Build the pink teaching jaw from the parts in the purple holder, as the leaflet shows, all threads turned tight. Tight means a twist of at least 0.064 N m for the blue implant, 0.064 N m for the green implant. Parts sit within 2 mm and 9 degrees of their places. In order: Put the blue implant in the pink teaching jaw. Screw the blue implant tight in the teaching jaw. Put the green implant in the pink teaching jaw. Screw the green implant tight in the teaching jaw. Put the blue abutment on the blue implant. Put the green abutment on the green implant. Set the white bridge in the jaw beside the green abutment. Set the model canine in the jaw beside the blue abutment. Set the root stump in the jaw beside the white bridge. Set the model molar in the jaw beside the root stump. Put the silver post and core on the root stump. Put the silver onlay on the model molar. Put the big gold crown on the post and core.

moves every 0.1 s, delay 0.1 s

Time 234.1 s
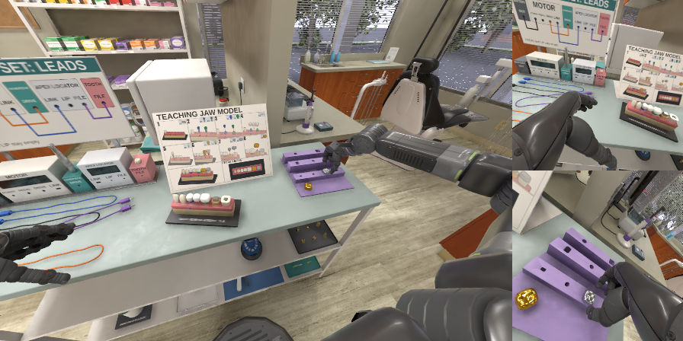C542 R577610385500600500479500598024t515520624i515573626m506544574r490540566l479539560e621549294 L408582285557571541558500419096t515512623i521394624m504394625r487393622l472396602e377549168 E479539

hold
R499505500
R499510500
R499512500500501500500
R499511501
R499507500
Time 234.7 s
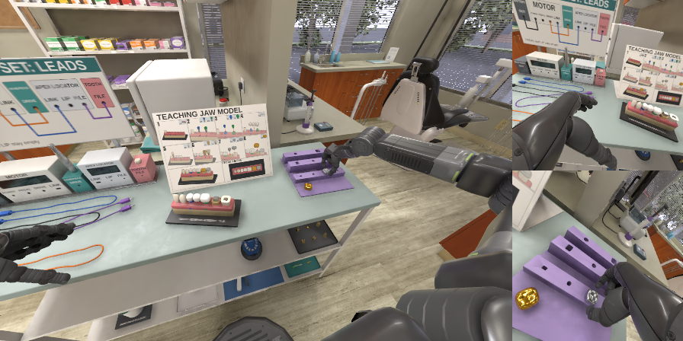C542 R576613385500600500479500598024t515520624i515573626m506544574r490540566l479539560e620549294 L408582285557571541558500419096t515512623i521394624m504394625r487393622l472396602e377549168 E479539

hold
hold
hold
Rt500505500i500495500
hold
Rt500505500i500495500
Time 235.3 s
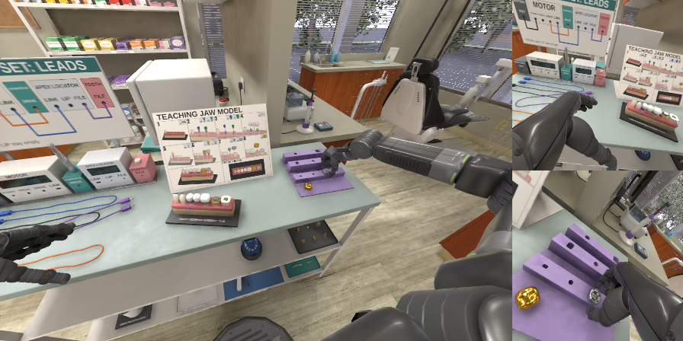C542 R576615384500600500480500598023t515521624i515572626m506544574r490540566l479539560e620550295 L408582285557571541558500419096t515512623i521394624m504394625r487393622l472396602e377549168 E479539

Rt500504500i500494500
Rt500504500
Rt500501500i500498500
Rt500503499i500495498m500500499r500500499l500500499
Rt500507498i501491497m500500497r500500497l500500498
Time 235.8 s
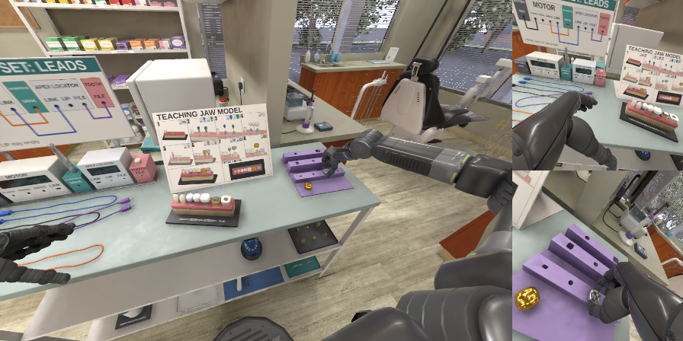C542 R576615385500600500480500598015t515526624i515568626m506544574r490540566l479539560e620549295 L408582285557571541558500419096t515512623i521394624m504394625r487393622l472396602e377549168 E479539

Rt500509498i501489497l501500497
Rt501511497i502489497m500500497r500500497l501501497
Rm500500497r500500497
Rm500500497r500500497l501501498
Rm500500497r500500497l500500498
